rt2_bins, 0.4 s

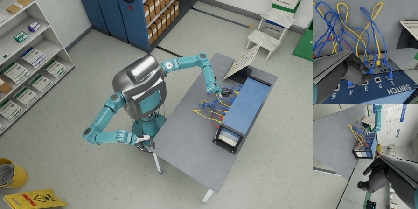R 515 -270 1190, 65 0 -76, 1 100 1, 14, tips 15 26 124, 15 68 126, 6 44 74. L 497 545 1019, 51 85 -12, 1 14 99, 0, tips 15 -37 124, 16 -58 126, 6 -45 63. Base. Camera 991 -452 2526, -45 27 -85, 62 78 -9

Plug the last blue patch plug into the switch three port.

0 128 128 128 128 128 128 217 128 128 128 128 128 128 128 128 128 137 130 124 128 128 128 255 126 138 134 126 118 134 128 128 127 128 128 128
